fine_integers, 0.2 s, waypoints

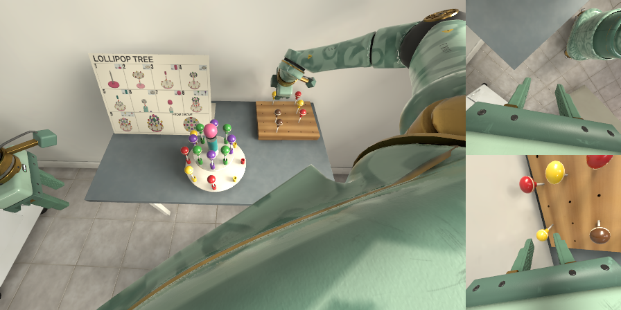R 507 -523 120, 39 -26 -88, -72 51 -47, 38. L 432 219 233, 0 0 -100, -100 -2 0, 48. Base. Head -33 60. Camera 102 -37 639, 42 -28 -86, -55 -83 0
50650,-52340,12015,-13065,25223,-6246,3826,43210,21938,23343,22430,-21958,27,4796,0,0,0,-5832,10404

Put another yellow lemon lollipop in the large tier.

51444,-52843,10225,-13061,25231,-6243,3826,43228,21942,23328,22428,-21955,24,4796,-2,-7,-1,-5802,10411
